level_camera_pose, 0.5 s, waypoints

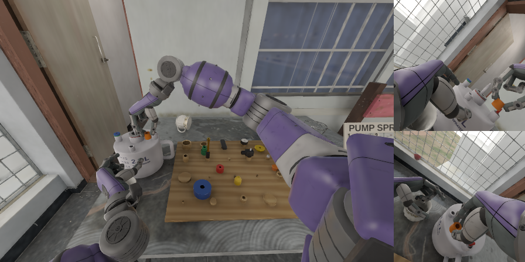R -174 240 397, 0 100 0, -100 0 -4, 14, tips 15 30 124, 24 59 125, 6 59 125, -10 43 56. L -219 294 321, 7 13 99, 98 19 -9, 41, tips 15 -8 125, 15 -86 126, 6 -44 75, -10 -40 66. Base. Head -48 31. Camera 443, 0 51 86, 100 0 0
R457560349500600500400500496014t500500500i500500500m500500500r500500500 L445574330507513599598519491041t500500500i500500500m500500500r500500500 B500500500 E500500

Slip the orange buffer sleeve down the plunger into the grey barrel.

R441546362500600500400500496000t501511497i499494498m501496498r500498502 L445573330507513599598519491041i500501500
